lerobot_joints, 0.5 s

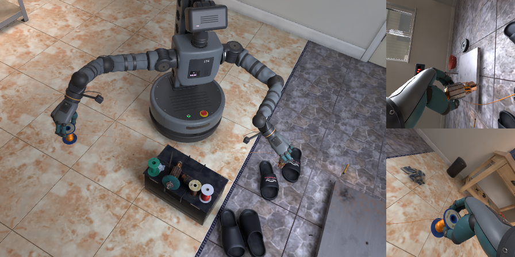R joints -4 94 32 68 65 -79 16, 370 -641 510, -1 -12 -99, 73 -67 7, 28, tips 15 25 123, 24 70 125, 7 65 125, -10 43 55, -22 42 50. L joints 83 37 -89 83 24 -84 45, 605 284 370, 10 65 -75, -98 -6 -18, 34, tips 16 -21 125, 24 -72 125, 6 -69 125, -10 -43 56, -22 -42 51. Torso joints 114. Camera 1254 -508 1595, -57 26 -78, 29 95 11
{"right_j1.pos": -3.9, "right_j2.pos": 94.2, "right_j3.pos": 31.9, "right_j4.pos": 68.2, "right_j5.pos": 65.5, "right_j6.pos": -79.5, "right_j7.pos": 16.0, "right_grip.pos": 29, "right_thumb_x.pos": 15.2, "right_thumb_y.pos": 24.6, "right_thumb_z.pos": 122.7, "right_index_x.pos": 24.0, "right_index_y.pos": 69.7, "right_index_z.pos": 124.7, "right_middle_x.pos": 6.9, "right_middle_y.pos": 64.7, "right_middle_z.pos": 124.7, "right_ring_x.pos": -9.9, "right_ring_y.pos": 42.7, "right_ring_z.pos": 55.5, "right_little_x.pos": -21.9, "right_little_y.pos": 42.0, "right_little_z.pos": 50.4, "left_j1.pos": 83.1, "left_j2.pos": 36.9, "left_j3.pos": -89.0, "left_j4.pos": 82.6, "left_j5.pos": 23.9, "left_j6.pos": -84.0, "left_j7.pos": 44.6, "left_grip.pos": 36, "left_thumb_x.pos": 16.3, "left_thumb_y.pos": -21.4, "left_thumb_z.pos": 124.5, "left_index_x.pos": 23.5, "left_index_y.pos": -72.2, "left_index_z.pos": 125.4, "left_middle_x.pos": 5.8, "left_middle_y.pos": -69.2, "left_middle_z.pos": 125.2, "left_ring_x.pos": -10.3, "left_ring_y.pos": -43.3, "left_ring_z.pos": 55.6, "left_little_x.pos": -22.0, "left_little_y.pos": -41.8, "left_little_z.pos": 51.1, "t1.pos": 114.5}

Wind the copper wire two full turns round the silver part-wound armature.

{"right_j1.pos": -9.0, "right_j2.pos": 96.5, "right_j3.pos": 29.9, "right_j4.pos": 63.8, "right_j5.pos": 68.7, "right_j6.pos": -70.3, "right_j7.pos": 16.7, "right_grip.pos": 13, "right_thumb_x.pos": 16.5, "right_thumb_y.pos": 48.5, "right_thumb_z.pos": 115.8, "right_index_x.pos": 22.1, "right_index_y.pos": 55.0, "right_index_z.pos": 120.9, "right_middle_x.pos": 5.5, "right_middle_y.pos": 51.7, "right_middle_z.pos": 118.8, "right_ring_x.pos": -10.1, "right_ring_y.pos": 43.0, "right_ring_z.pos": 55.2, "right_little_x.pos": -21.6, "right_little_y.pos": 42.0, "right_little_z.pos": 50.4, "left_j1.pos": 86.0, "left_j2.pos": 42.3, "left_j3.pos": -89.6, "left_j4.pos": 91.5, "left_j5.pos": 32.6, "left_j6.pos": -79.6, "left_j7.pos": 27.0, "left_grip.pos": 21, "left_thumb_x.pos": 18.2, "left_thumb_y.pos": -56.7, "left_thumb_z.pos": 112.3, "left_index_x.pos": 21.2, "left_index_y.pos": -53.7, "left_index_z.pos": 120.2, "left_middle_x.pos": 5.5, "left_middle_y.pos": -53.4, "left_middle_z.pos": 118.5, "left_ring_x.pos": -10.6, "left_ring_y.pos": -42.6, "left_ring_z.pos": 56.0, "left_little_x.pos": -21.3, "left_little_y.pos": -40.9, "left_little_z.pos": 51.9, "t1.pos": 114.5}
